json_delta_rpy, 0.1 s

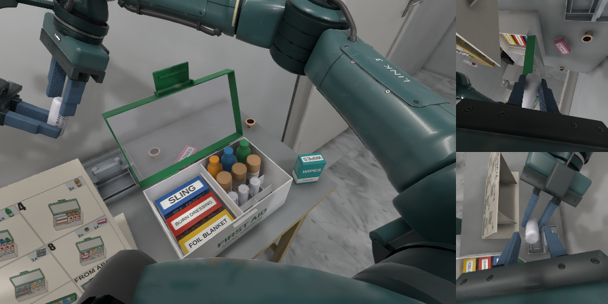R 519 113 333, -2 59 -81, 91 35 23, 43. L 518 147 284, -22 -77 -60, 98 -16 -16, 24. Base. Head -22 47. Camera 103 -31 553, 63 -26 -73, -38 -92 0

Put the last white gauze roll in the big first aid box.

{"right": {"grip": 0.35}, "left": {"grip": 0.18}}
